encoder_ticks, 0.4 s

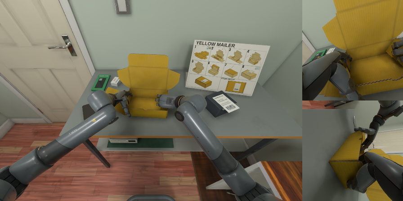R joints 10 23 -26 117 30 -55 -57, 585 -78 43, 68 -4 -73, 14 99 9, 28, tips 15 25 122, 26 69 124, 6 69 124, -14 68 121. L joints 17 46 -36 119 23 -61 70, 571 121 46, 10 -39 -91, -99 -12 -6, 96, tips 17 22 117, 30 -114 118, 6 -117 119, -19 -116 116. Torso joints 620. Base. Head 0 47. Camera 129 0 555, 68 0 -73, 0 -100 0
2160,2306,1755,3380,2394,1418,1401,28,15,25,122,26,69,124,6,69,124,-14,68,121,2247,2572,1635,3406,2304,1359,2846,96,17,22,117,30,-114,118,6,-117,119,-19,-116,116,620,0,0,2048,2048,2583

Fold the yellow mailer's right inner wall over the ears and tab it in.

2153,2318,1761,3379,2415,1428,1389,6,19,42,118,24,58,122,6,63,123,-14,64,121,2246,2573,1636,3405,2316,1368,2840,96,17,22,117,30,-115,118,6,-109,122,-19,-116,116,620,0,0,2048,2048,2583
